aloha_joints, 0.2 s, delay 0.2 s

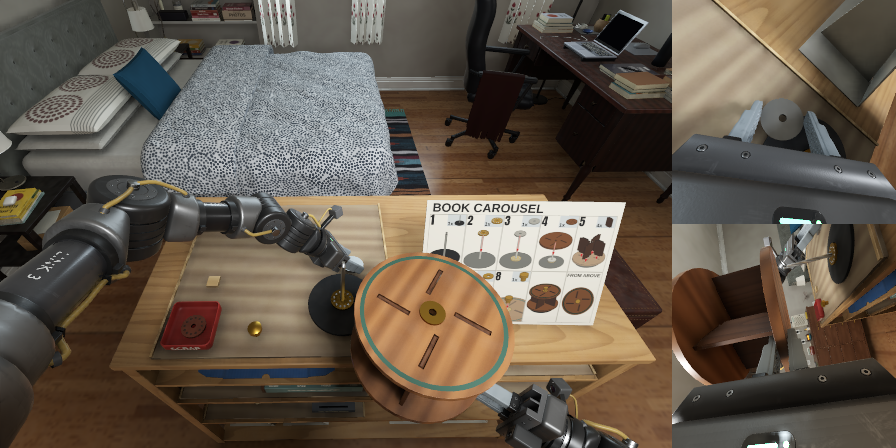R joints 22 66 -91 123 28 21 -57, 331 -171 193, 45 89 1, 1 1 -100, 12. L joints 72 18 -111 68 -20 4 -92, 638 36 65, 27 -60 -75, -82 -55 15, 59. Torso joints 930. Camera 131 10 736, 68 9 -73, 13 -99 0
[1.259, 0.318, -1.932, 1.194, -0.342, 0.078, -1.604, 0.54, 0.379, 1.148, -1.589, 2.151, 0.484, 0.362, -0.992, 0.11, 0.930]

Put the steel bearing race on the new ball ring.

[1.415, 0.476, -1.874, 1.584, -0.371, -0.170, -1.517, 0.45, 0.372, 1.143, -1.587, 2.145, 0.499, 0.384, -0.992, 0.00, 0.929]
